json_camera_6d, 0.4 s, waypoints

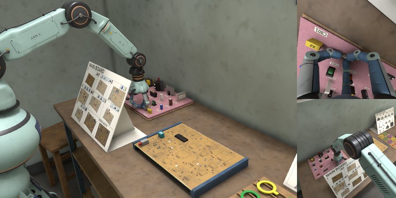R -35 41 1424, 10 91 40, -53 -29 79, 11, tips 0 -22 133, 8 4 133, -9 4 133. Base. Camera 626, -9 -91 -40
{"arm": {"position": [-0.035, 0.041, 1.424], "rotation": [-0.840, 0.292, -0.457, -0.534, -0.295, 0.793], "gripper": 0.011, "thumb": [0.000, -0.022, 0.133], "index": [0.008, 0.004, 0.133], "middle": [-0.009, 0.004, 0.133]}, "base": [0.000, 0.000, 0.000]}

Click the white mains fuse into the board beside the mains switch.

{"arm": {"position": [-0.035, 0.029, 1.415], "rotation": [-0.840, 0.292, -0.457, -0.534, -0.295, 0.793], "gripper": 0.007, "thumb": [0.000, -0.021, 0.133], "index": [0.005, 0.003, 0.131], "middle": [-0.006, 0.004, 0.132]}, "base": [0.000, 0.000, 0.000]}
